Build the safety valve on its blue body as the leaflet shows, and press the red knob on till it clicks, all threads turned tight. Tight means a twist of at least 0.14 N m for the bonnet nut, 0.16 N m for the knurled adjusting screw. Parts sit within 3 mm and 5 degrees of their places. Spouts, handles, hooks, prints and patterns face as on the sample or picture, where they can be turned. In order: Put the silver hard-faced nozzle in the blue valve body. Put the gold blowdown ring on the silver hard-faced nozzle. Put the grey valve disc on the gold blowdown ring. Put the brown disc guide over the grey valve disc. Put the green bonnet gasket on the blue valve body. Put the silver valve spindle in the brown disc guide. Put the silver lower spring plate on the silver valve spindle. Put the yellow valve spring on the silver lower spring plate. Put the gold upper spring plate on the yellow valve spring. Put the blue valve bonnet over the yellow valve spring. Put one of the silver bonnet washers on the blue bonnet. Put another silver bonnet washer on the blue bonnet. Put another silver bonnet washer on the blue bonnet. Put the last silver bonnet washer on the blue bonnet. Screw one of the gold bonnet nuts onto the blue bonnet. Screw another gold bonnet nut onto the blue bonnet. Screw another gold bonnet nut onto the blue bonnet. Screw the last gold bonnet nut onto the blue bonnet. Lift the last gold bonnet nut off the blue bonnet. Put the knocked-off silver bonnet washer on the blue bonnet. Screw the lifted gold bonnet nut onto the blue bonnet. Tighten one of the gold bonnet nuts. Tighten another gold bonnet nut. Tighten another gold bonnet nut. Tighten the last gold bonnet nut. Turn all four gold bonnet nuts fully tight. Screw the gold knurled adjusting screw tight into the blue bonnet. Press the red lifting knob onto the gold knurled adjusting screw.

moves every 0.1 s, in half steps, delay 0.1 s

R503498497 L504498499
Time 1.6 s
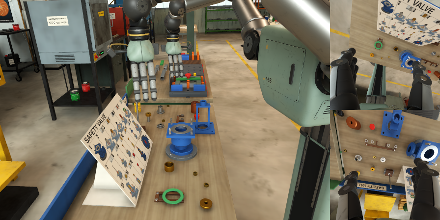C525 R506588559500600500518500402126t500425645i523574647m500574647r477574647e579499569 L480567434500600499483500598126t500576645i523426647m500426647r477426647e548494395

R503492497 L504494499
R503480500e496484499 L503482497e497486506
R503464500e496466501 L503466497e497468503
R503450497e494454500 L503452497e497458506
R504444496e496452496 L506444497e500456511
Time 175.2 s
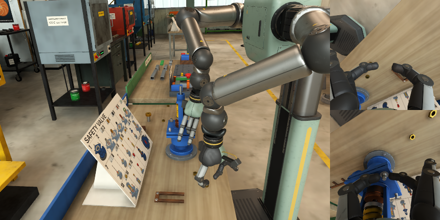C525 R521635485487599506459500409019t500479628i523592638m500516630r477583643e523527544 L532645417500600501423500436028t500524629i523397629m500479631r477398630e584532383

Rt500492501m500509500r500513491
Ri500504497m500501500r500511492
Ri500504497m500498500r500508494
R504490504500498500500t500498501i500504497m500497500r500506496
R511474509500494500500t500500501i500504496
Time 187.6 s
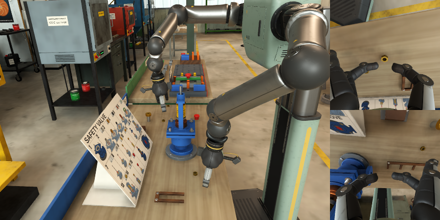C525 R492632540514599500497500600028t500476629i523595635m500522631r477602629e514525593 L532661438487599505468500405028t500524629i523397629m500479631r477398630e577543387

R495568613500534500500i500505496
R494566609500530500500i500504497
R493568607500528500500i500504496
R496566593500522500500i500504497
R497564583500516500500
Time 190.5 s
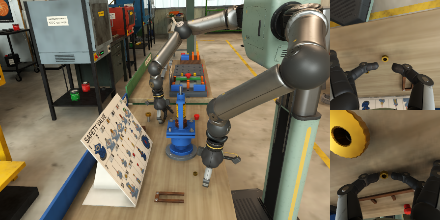C525 R489668579514599495532500595023t500479629i523603629m500519631r477602630e523547617 L532661439487599505468500405028t500524629i523397629m500479631r477398630e577543387

Rt500503500m500495500
Rt500503500m500495500
Rt500503500m500495500
Rt500499500m500499500
Rt500501498i500498502m500496497
Rt500503497i500494505m500493495r500496503
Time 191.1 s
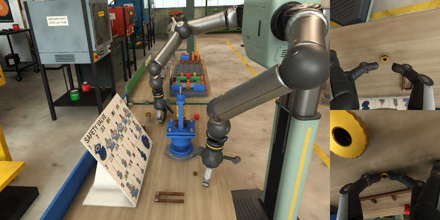C525 R489668579514599495532500595014t500482629i523603629m500514631r477602630e522547617 L532661438487599505468500405028t500524629i523397629m500479631r477398630e577543387

Rt500505497m500491495r500493506
Ri500494505m500493497r500491507
R501498499499500501500t500505498i500494505m500492497r500494505
Rt500506498i500494505r500495504
R503494500499500501500i500494505r500495504
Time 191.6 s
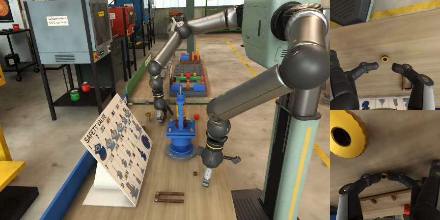C525 R489668579514599496532499595012t500482628i523600631m500512630r477593637e522547617 L532661439487599505468500405028t500524629i523397629m500479631r477398630e577543387

R503488500i500494505m500491496r500496502
R501482499i500494505
R503470494i500494505r500498501
R506460483500502500500t500506497i500494504r500494503
R511446456500504500500
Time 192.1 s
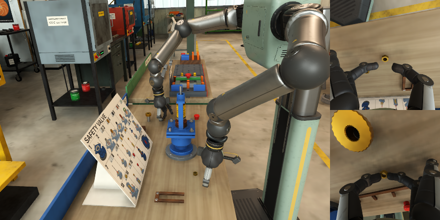C525 R489664578513599496532500595011t500483629i523593637m500512630r477588640e523544619 L532661439487599505468500405028t500524629i523397629m500479631r477398630e577543387

R514434431500506500500i500497502r500495503
R517428414500508500500i500496502r500495502
R521426404500510500500
R522426399500512500500
R522428399500514500500i500496502r500498501
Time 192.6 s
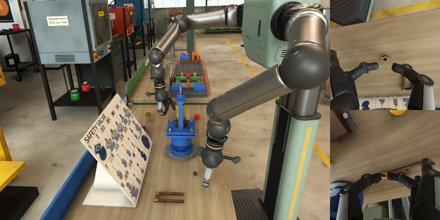C525 R493647559513599495538500592011t500483629i523586642m500512630r477579644e520537614 L532661439487599505468500405028t500524629i523397629m500479631r477398630e577543387

R522432396499514499500i500495502
R522434393499514499500
R524440393500512500500i500496502e484468421
R524448393500510500500e485460412
R522462399500508500500e492472411 Le496500501
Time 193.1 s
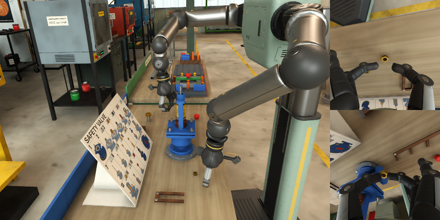C525 R498629530512599493550500587011t500483629i523580644m500512630r477578645e515530598 L532661438487599505468500405028t500524629i523397629m500479631r477398630e577542387

R520482414500506500500
R514502442
R509518472
R503514492
R501504501
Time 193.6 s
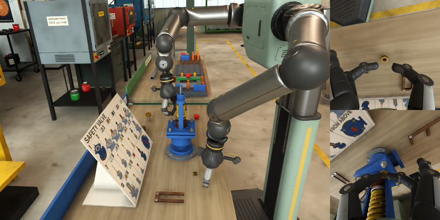C525 R501626510512599493554499584011t500483629i523579645m500512630r477578645e513528581 L532661438487599505468500405028t500524629i523397629m500479631r477398630e576542387

hold
hold
hold
hold
hold
hold
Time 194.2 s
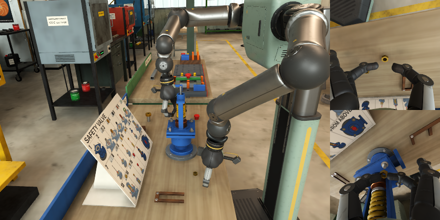C525 R501626510512599493554500584011t500483629i523579645m500512630r477578645e513529580 L532661438487599505468500405028t500524629i523397629m500479631r477398630e576542387

R503498503500502500500
hold
R503498503 L501498501
hold
R501500504
R500504506
R497508506
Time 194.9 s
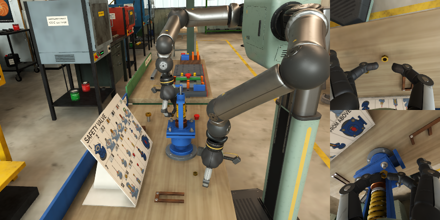C525 R501627510512599493554500584011t500483629i523579645m500512630r477578645e513529581 L532661438487599505468500405028t500524629i523397629m500479631r477398630e576542387

R497508506
R500508506
R501510504
R503510503
R501510501
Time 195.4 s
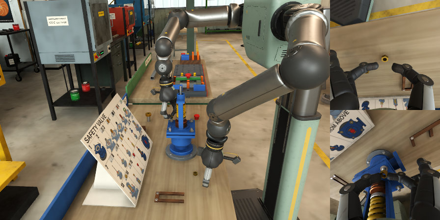C525 R500630511512599493554500584011t500483629i523579645m500512630r477578645e513530581 L532661438487599505468500405028t500524629i523397629m500479631r477398630e576542387

R501508501
R503508503
R503506503
hold
hold
L499512504
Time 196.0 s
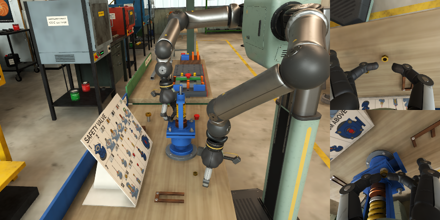C525 R500631511512599493554500584011t500483629i523579645m500512630r477578645e513531580 L532661438487599505468500405028t500524629i523397629m500479631r477398630e576542387

L496526507500498500500
L497532506
L499528504
L501516501
hold
